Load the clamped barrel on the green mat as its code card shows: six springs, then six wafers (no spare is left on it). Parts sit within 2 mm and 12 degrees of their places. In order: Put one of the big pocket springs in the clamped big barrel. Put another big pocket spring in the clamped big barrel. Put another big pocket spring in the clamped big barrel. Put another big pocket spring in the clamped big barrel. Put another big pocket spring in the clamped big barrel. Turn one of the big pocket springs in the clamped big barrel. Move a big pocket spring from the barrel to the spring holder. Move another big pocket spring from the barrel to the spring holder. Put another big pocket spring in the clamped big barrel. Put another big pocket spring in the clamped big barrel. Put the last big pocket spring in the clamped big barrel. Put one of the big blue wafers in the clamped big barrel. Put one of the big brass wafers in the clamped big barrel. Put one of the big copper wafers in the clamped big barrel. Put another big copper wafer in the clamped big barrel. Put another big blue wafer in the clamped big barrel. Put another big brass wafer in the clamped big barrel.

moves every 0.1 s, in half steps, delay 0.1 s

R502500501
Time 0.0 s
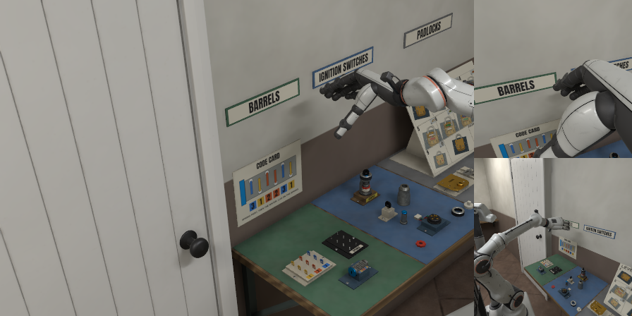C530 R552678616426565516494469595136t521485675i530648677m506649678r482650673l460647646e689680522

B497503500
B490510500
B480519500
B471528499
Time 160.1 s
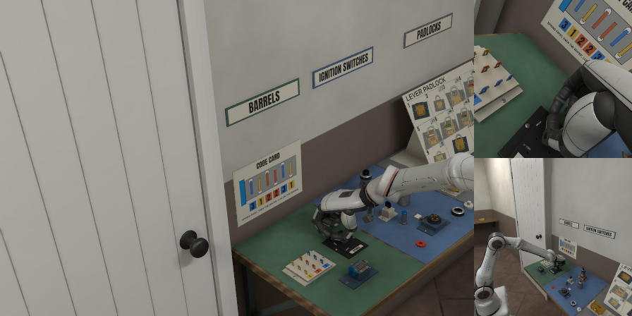C530 R549784618485598510418482554000t524556654i527576657m509561605r486557594l470555584e629679516

Rt500501499i500497498m500500499r500500499l501501499
Rt500502499m500500496r500500496l501501497
Ri501496498m500499495l501501496
Rm500500495r500500496l500500496
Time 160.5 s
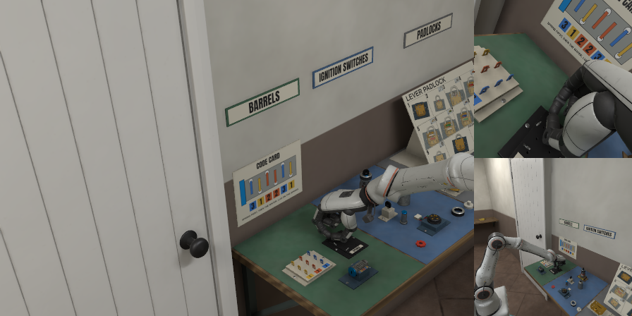C530 R549784618485598510418482554000t524557654i526575657m509561604r486557592l470556583e629679516

Rm500500496r500501496l500501497
R502496501i500497499m500501497
R502494501r500502498
R502492499
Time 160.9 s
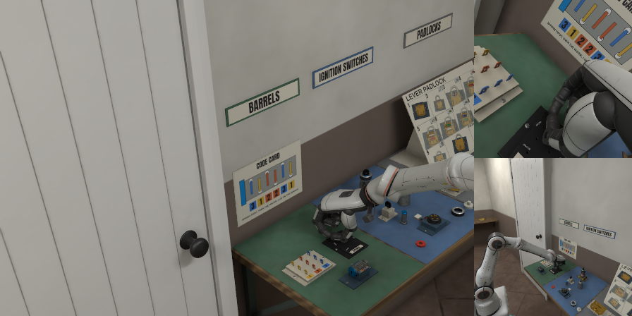C530 R549784618485598510418482554000t524557655i527574657m509562598r486558587l470557578e629679516

R502490499
R502488499
R502478501
R502468501
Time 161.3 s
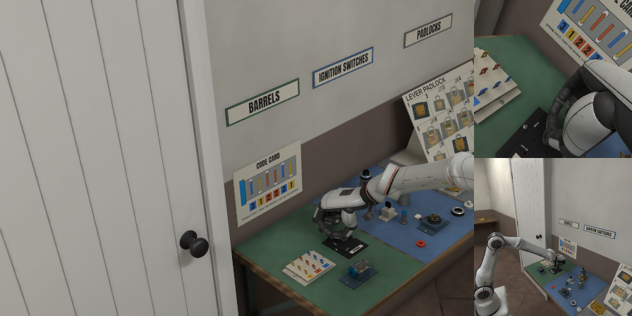C530 R549783618485598510418482554000t524557655i526574657m510562597r486559586l470557578e629679515

R504466501
R504470501
R504482501
hold
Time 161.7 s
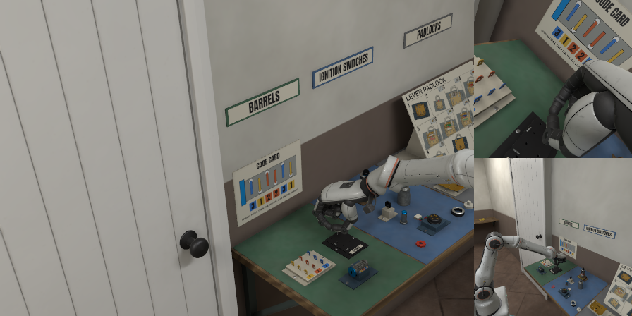C530 R549776619485598510418482554000t524557655i526574657m510562597r486559586l470557578e631678513

hold
R501498498
R501494498
R504482495
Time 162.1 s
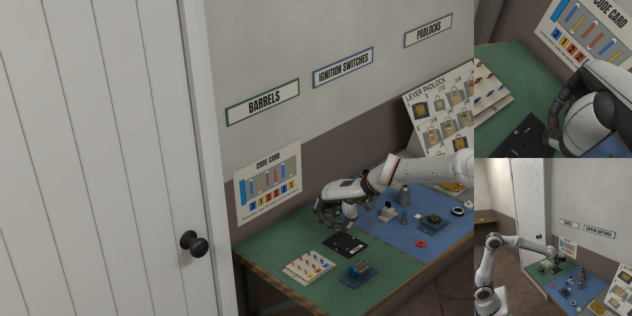C530 R550776619485598510418482554000t524557655i526574657m510562597r486559586l470557578e631678513

R505464491
R507442483498500501500
R509426476493502504500
R510414467489502507500
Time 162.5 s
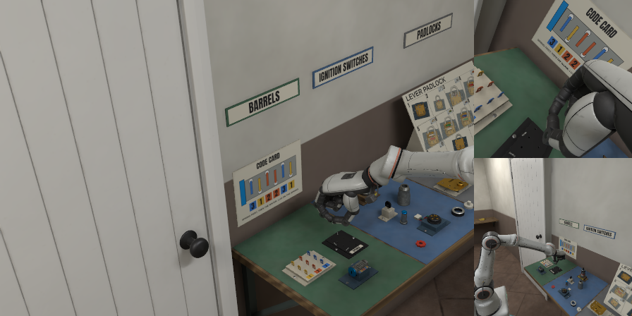C530 R550766616484598509418482554000t524557655i526574657m510562597r486559586l470557578e632677509

R509408463485502508500
R508404459483502509500
R507402456482502511500
R507404456480504513500
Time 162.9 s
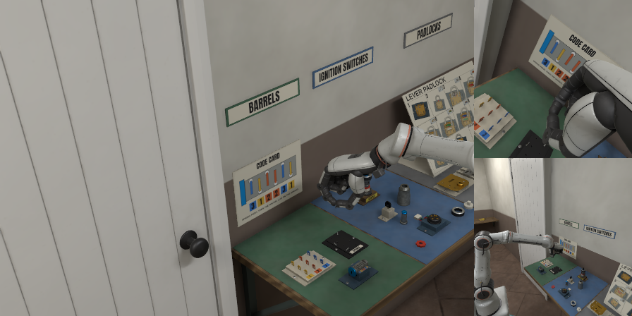C530 R552747607477597500421481558000t524557655i526574657m510562597r486559586l470557578e637674501

R506402458480504513500
R506402458480502513500m500500499r500500499l500500499
R507402456480502513500
R507402454480502513500
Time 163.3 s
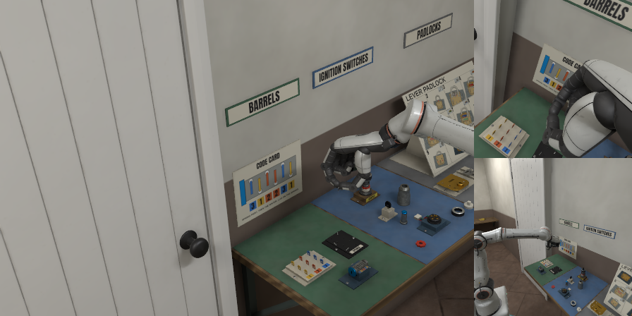C530 R552725598467594487424482563000t524557655i527574657m510562597r486559586l469557578e640673494

R507404456480502511500
R507404456480502513500l501500500
R507406456480502513500
R507404456480502513500
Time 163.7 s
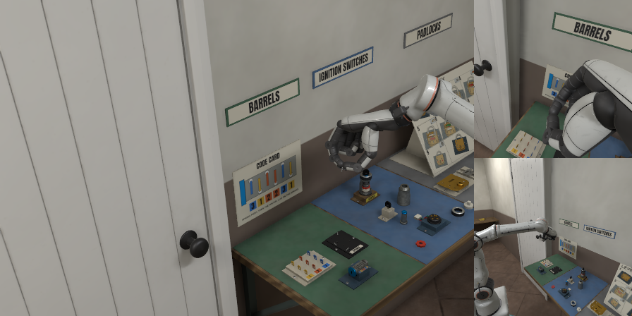C530 R553702586457587474428484567000t524557655i526574657m510562596r486559586l470557577e643673488

R507402456480504513500
R507406456481504513500
R507406456481502513500
R507406456481502513500
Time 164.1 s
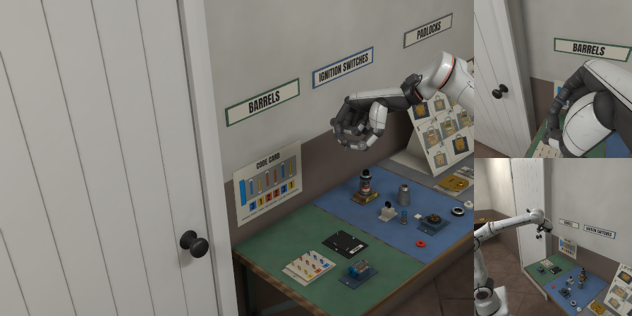C530 R554680575448578465431487571000t524557655i526574657m510562596r486559586l470557577e644673486

R506406458481502513500
R507406456480502513500
R507406456480502513500
R505406456481502513500
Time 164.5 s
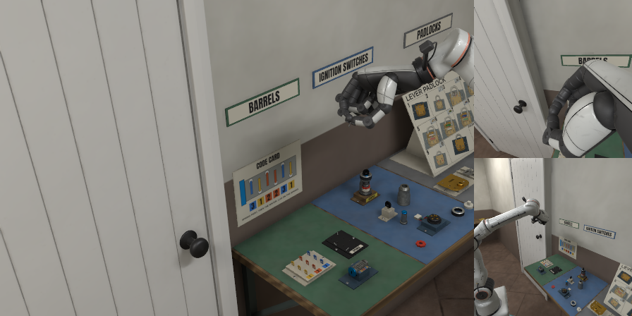C530 R554662567441568457434490574000t524557655i526574657m510562596r486559586l470557577e644673485

R505408456481502513500
R507408456481502513500
R507406456481502513500
R507408456481502513500
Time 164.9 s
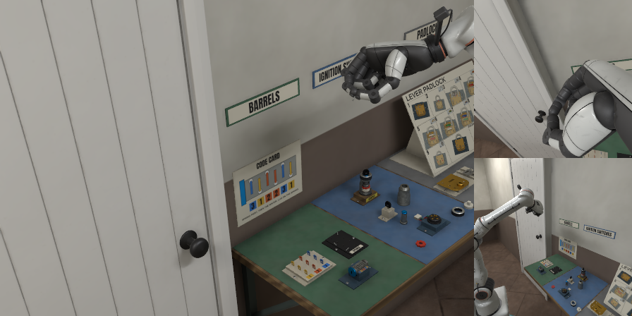C530 R555641556434556450436494577000t524557655i526574657m510562596r486559586l470557577e644673486

R506408458481502513500
R505408456481504513500
R505408456481504513500
R506418460483502514500
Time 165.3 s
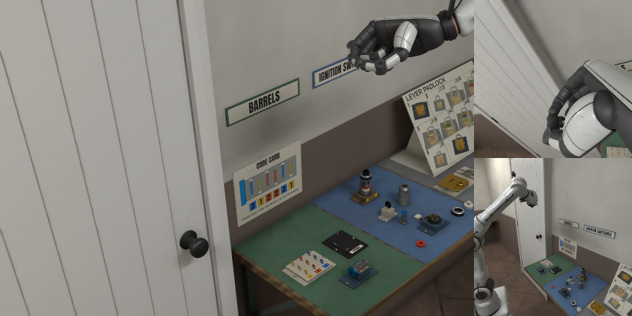C530 R556617545428541445439500579000t524557655i526574657m510562596r486559586l470557577e643673489

R505432470486502512500
R503450476489500509500
R503466484492500506500
R502482494
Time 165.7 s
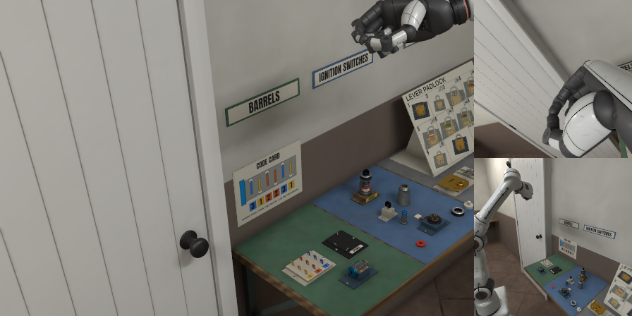C530 R556606539425533443440502580000t524557655i526574657m510562596r486559586l470557577e642673492

hold
R502500501499500502500
R502500501
hold
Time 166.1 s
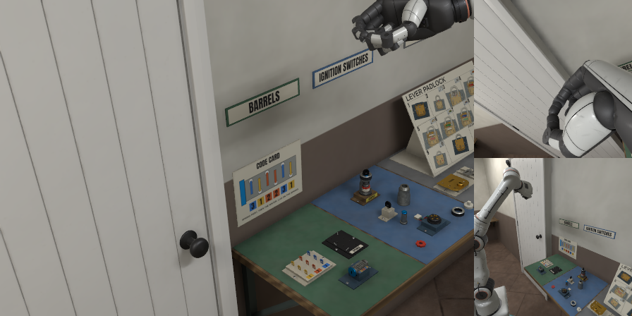C530 R556605539425531442440503580000t524557655i526574657m510562596r486559586l470557577e642673493

hold
hold
hold
R502500501
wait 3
R504500501505498504500
R505498504510498509500
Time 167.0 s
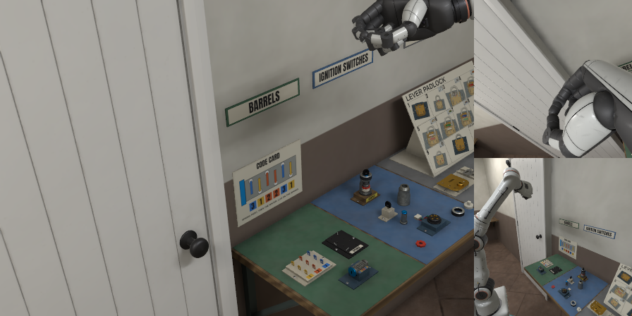C530 R556605539425531442440502580000t524557655i526574657m510562596r486559586l470557577e642673493

R507498504512496514500
R510498503518494518500
R511500505523494521500
R511500505524492524500
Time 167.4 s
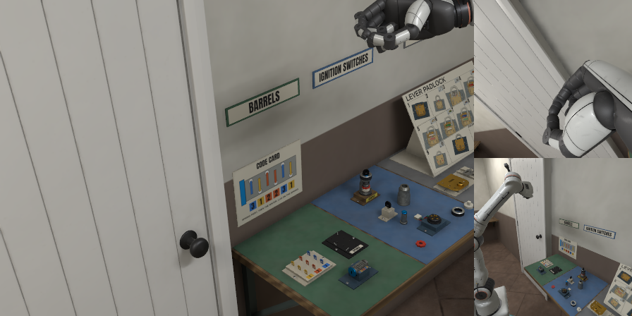C530 R558605540424530443437485576000t524557655i526574657m510562596r486559586l470557577e643673487

R511498505524492526500
R511498505524492526500
R513500506524492526500
R512498508524492526500
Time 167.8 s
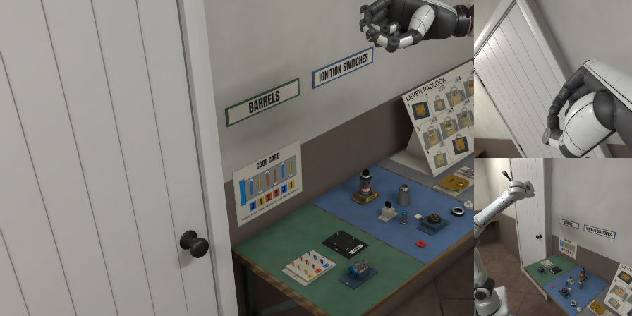C530 R560604541422527444438459567000t524557655i526574657m510562596r486559586l470557577e644673481

R511498505524492524500
R510500507524492524500
R510500507524490526500
R510498507524490526500
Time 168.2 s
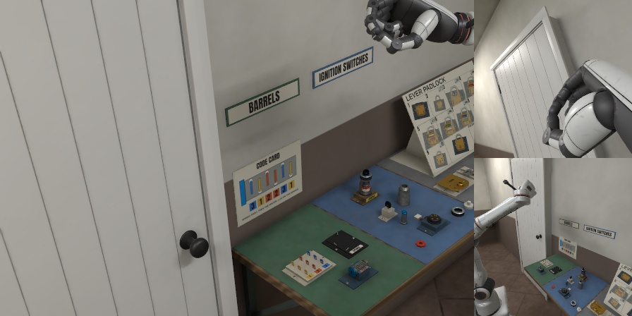C530 R562604543421522444445433551000t524557655i526574657m510562596r486559586l470557577e644673481

R509498505524492524500
R511498503526492525500
R510498507526490525500
R510498507524490524500
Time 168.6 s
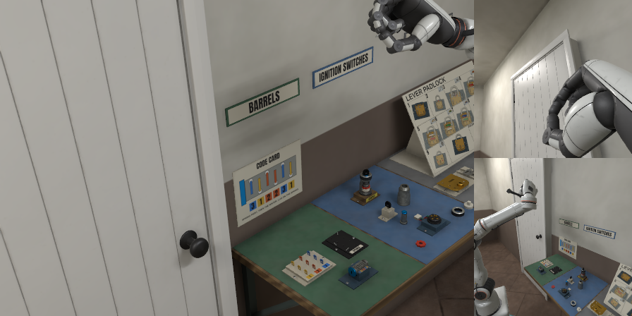C530 R564603544420520443455418535000t524557655i526574657m510562596r486559586l470557577e644673484

R509500505520492523500
R508498502517492520500
R505498504513494512500
R503500503508496507500
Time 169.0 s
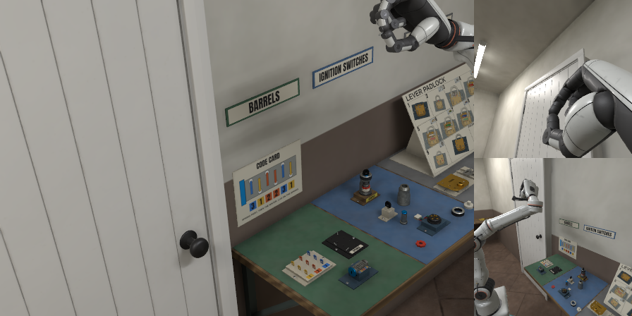C530 R566603545420516442468407518000t524557655i526574657m510562596r486559586l470557577e642673491

hold
R502500501499498502500
hold
hold
